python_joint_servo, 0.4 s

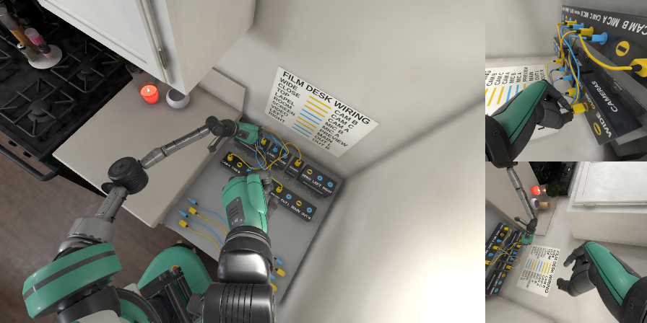R joints 112 -10 -29 68 54 -97 -43, 473 119 597, 74 2 -67, -3 100 0, 16, tips 15 25 124, 15 68 125, 7 44 74, -10 40 66, -21 39 59. L joints 61 49 -46 58 90 -40 -94, 714 413 111, 67 31 -67, -42 91 0, 0, tips 15 -37 125, 16 -55 126, 6 -43 74, -10 -40 66, -21 -40 59. Torso joints 288. Base. Camera 351 68 1028, 25 26 -93, 85 -52 8
right.servo_j([1.953, -0.175, -0.509, 1.183, 0.945, -1.690, -0.748])
right.gripper.move(0.016)
right.move_thumb(0.015, 0.025, 0.124)
right.move_index(0.015, 0.068, 0.125)
right.move_middle(0.007, 0.044, 0.074)
right.move_ring(-0.010, 0.040, 0.066)
right.move_little(-0.021, 0.039, 0.059)
left.servo_j([1.071, 0.849, -0.806, 1.012, 1.568, -0.696, -1.639])
left.gripper.move(0.000)
left.move_thumb(0.015, -0.037, 0.125)
left.move_index(0.016, -0.055, 0.126)
left.move_middle(0.006, -0.043, 0.074)
left.move_ring(-0.010, -0.040, 0.066)
left.move_little(-0.021, -0.040, 0.059)
torso.move(0.288)
base.move(0.000, 0.000, 0.000)

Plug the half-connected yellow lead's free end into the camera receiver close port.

right.move_index(0.015, 0.069, 0.125)
right.move_middle(0.007, 0.043, 0.073)
right.move_little(-0.022, 0.039, 0.059)
left.move_thumb(0.016, -0.049, 0.121)
left.move_index(0.018, -0.042, 0.121)
left.move_middle(0.006, -0.043, 0.072)
left.move_ring(-0.010, -0.040, 0.064)
left.move_little(-0.021, -0.040, 0.057)
